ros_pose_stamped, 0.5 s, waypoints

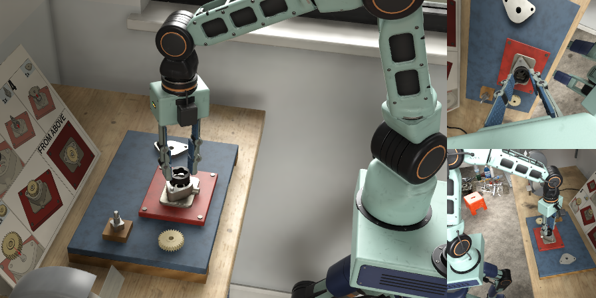R 455 67 1019, 0 0 -100, -82 -57 0, 39. Camera 212 973 1776, 14 -78 -61, -98 -20 4
pose: {position: {x: 0.4548, y: 0.0671, z: 1.0194}, orientation: {x: -0.885, y: 0.465, z: 0.000, w: 0.001}}
gripper: {position: 0.0386}

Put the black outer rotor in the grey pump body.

pose: {position: {x: 0.4550, y: 0.0669, z: 1.0108}, orientation: {x: -0.887, y: 0.461, z: -0.001, w: 0.001}}
gripper: {position: 0.0000}
